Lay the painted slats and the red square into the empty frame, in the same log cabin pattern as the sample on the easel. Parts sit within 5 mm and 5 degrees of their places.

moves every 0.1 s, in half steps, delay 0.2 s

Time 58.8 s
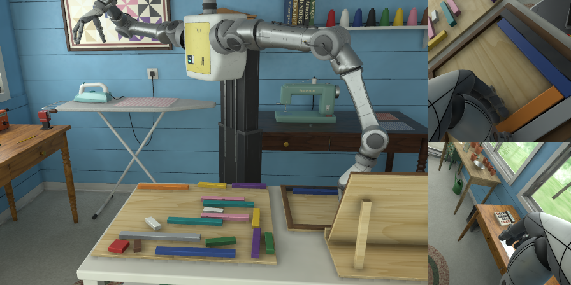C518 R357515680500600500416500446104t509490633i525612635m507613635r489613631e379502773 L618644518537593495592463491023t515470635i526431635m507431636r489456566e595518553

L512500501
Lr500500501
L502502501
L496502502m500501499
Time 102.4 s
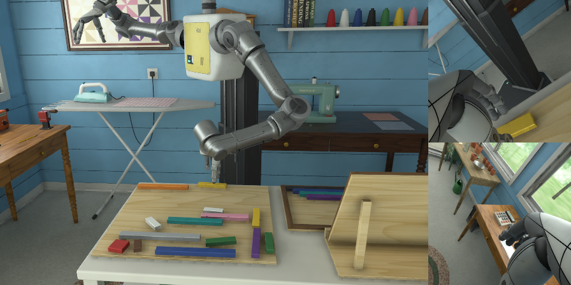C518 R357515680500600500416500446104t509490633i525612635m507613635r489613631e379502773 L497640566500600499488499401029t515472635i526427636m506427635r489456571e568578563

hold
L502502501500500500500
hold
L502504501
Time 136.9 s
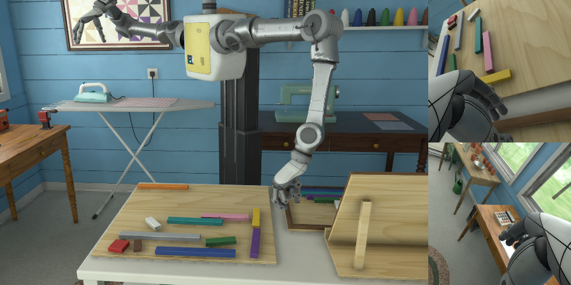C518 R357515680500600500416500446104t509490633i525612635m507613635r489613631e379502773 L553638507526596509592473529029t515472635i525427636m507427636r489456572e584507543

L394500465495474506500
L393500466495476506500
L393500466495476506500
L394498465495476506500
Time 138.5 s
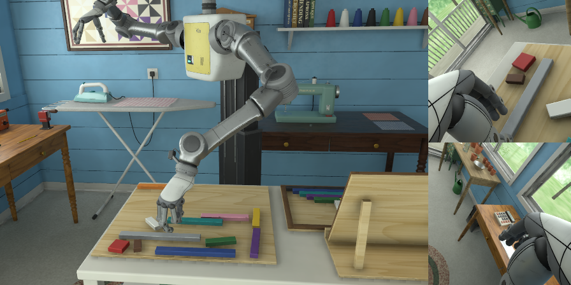C518 R357515680500600500416500446104t509490633i525612635m507613635r489613631e379502773 L463638477504600507552492585029t515472635i525427636m507427636r489456572e547550532

L395512468492474501500
L401514470492476501500
L412514475492478501500e384528517
L437512481492482501500
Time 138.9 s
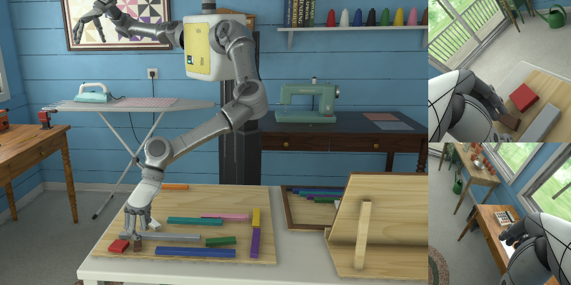C518 R357515680500600500416500446104t509490633i525612635m507613635r489613631e379502773 L440640470501600504536496593029t515472635i525427636m507427636r489456572e523561534

L461508489493488502500
L485506494
L497502498497498500500
hold
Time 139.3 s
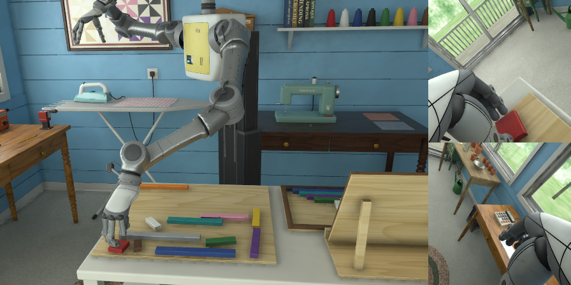C518 R357515680500600500416500446104t509490633i525612635m507613635r489613631e379502773 L430641467500600501527499596029t515472635i525427636m507427636r489456572e510564537

hold
hold
hold
L503502502t500502500i500498500m500498500
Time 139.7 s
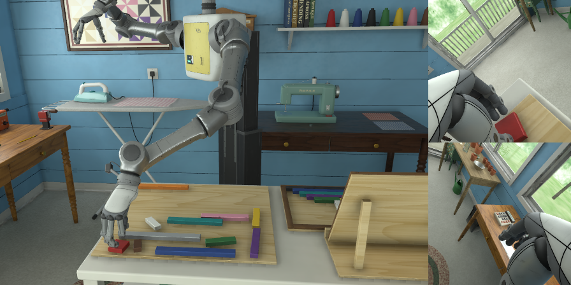C518 R357515680500600500416500446104t509490633i525612635m507613635r489613631e379502773 L430641467500600500526500596029t515472635i525427636m507427636r489456572e509564537

L503504502t499505500i500494500m500494500
L504504501t499508500i500491500m500491500
L503504502t499509499i500491500m500491500
L503504502
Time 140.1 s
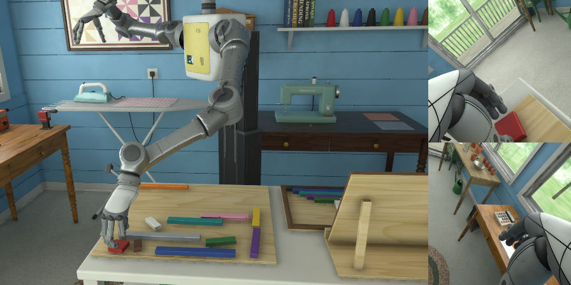C518 R357515680500600500416500446104t509490633i525612635m507613635r489613631e379502773 L430642467500600500527500596040t514477635i525421636m507421636r489456572e510565537

L503504502
L503508502t500501500
L503514502
L502520501
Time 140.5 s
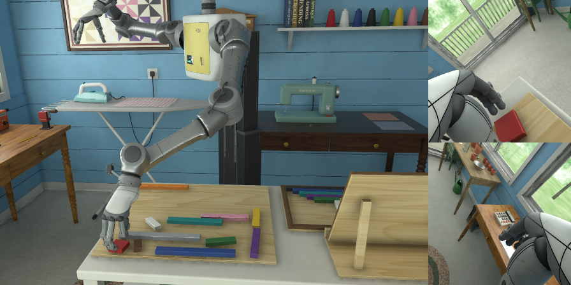C518 R357515680500600500416500446104t509490633i525612635m507613635r489613631e379502773 L431643467500600500527500596051t513483634i525416636m507416636r489456572e510565537

L503520500
L502512501
hold
L502502501
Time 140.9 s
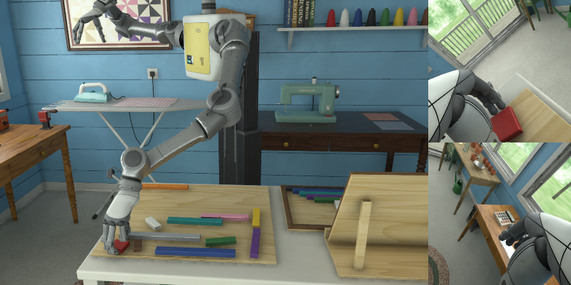C518 R357515680500600500416500446104t509490633i525612635m507613635r489613631e379502773 L431646467500600500527500596051t513483634i525416636m507415636r489456572e508567538

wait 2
Lt500498500i500502500m500502500
Lt501495500i500506500m500505500
Lt501495500m500505500
L502500501t501496500i500506500m500505500
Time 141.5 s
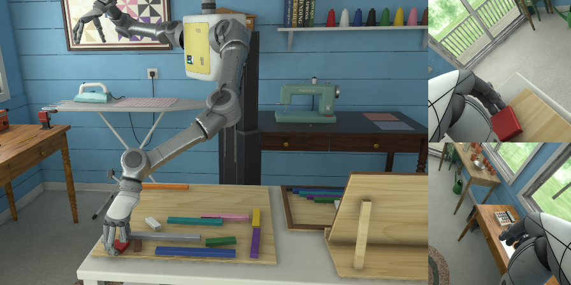C518 R357515680500600500416500446104t509490633i525612635m507613635r489613631e379502773 L431646467500600500527500596047t513481634i525418636m507418636r489456572e508567539

Lt501496500m500504500
Lt500497499i500502499m500502499r500500499
L502498501t500496499r500500497
L502484501
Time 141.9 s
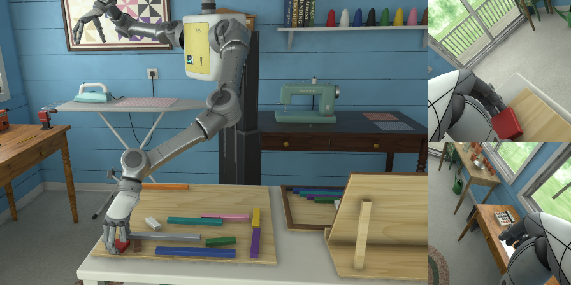C518 R357515680500600500416500446104t509490633i525612635m507613635r489613631e379502773 L431646467500600500527500596041t514479634i525422636m507422636r489456571e508567539

L504470501t500495500i500503500m500502500r500500497
L515460503r500500497
L530462510503500500500
L559470518503498500500e570474479
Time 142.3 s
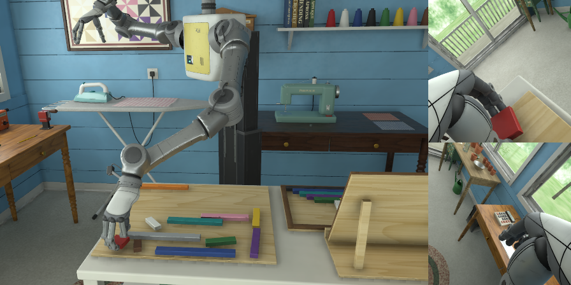C518 R357515680500600500416500446104t509490633i525612635m507613635r489613631e379502773 L432641468500600500527500596041t514478634i526422636m507421636r489456567e512565537

L583484526506498499500
L601494532506498499500
L610500536506496499500
L612502537506496499500
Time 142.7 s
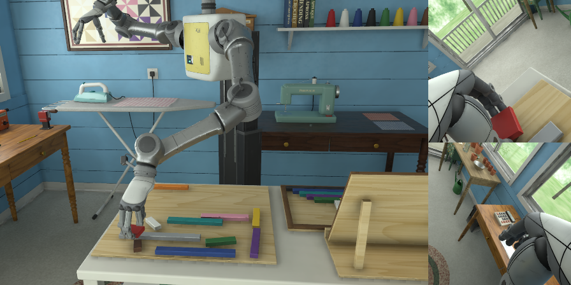C518 R357515680500600500416500446104t509490633i525612635m507613635r489613631e379502773 L447636472501600502525498597041t514479634i526422636m507421636r489456566e531560534

L612502537506496499500e599460503
L612502537507496498500
L613504535
L613504535506498499500
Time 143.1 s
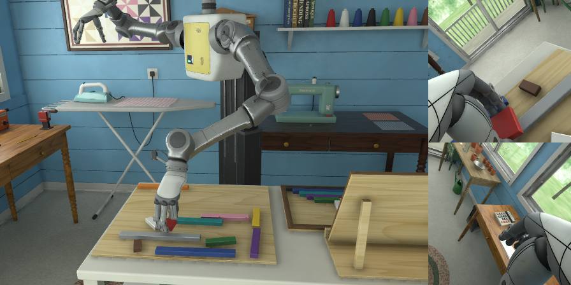C518 R357515680500600500416500446104t509490633i525612635m507613635r489613631e379502773 L470636480501600505522495597041t514479634i526422636m507421636r489456566e552553535

L613502535506496499500
L612502537506496499500e574436514
L612502537506496499500
L612502537507498498500
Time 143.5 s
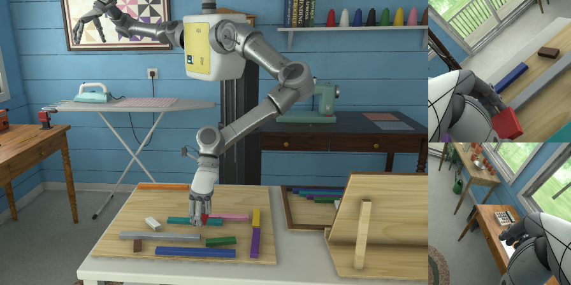C518 R357515680500600500416500446104t509490633i525612635m507613635r489613631e379502773 L493636487502600508520492598041t514479634i526422636m507421636r489456566e570543539

L612502537507496498500
L610502536506496499500
L610502536506496499500
L610502536e542432523
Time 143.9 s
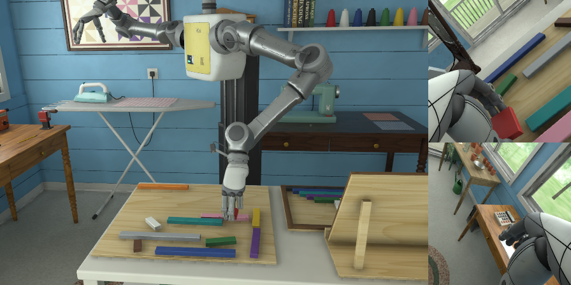C518 R357515680500600500416500446104t509490633i525612635m507613635r489613631e379502773 L516636495502599512518488598041t514479634i526422636m507421636r489456566e584530545

L610502536506498499500e540438527
L612502537506496499500e541446532
L612502537506496499500e540452534
L612502537504496498500e542458541
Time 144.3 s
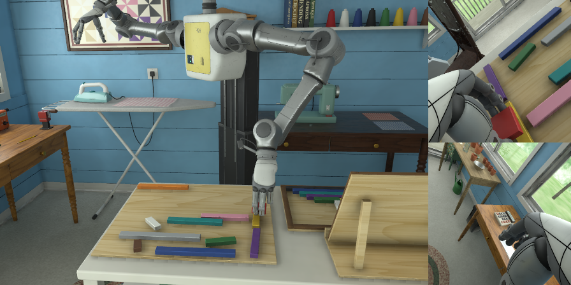C518 R357515680500600500416500446104t509490633i525612635m507613635r489613631e379502773 L539636503502599516515484598041t514479634i526422636m507421636r489456566e593519551

L610502536504496498500e545468547
L610504536504498501500e545474553
L610508536504498501500
L612512537504496498500
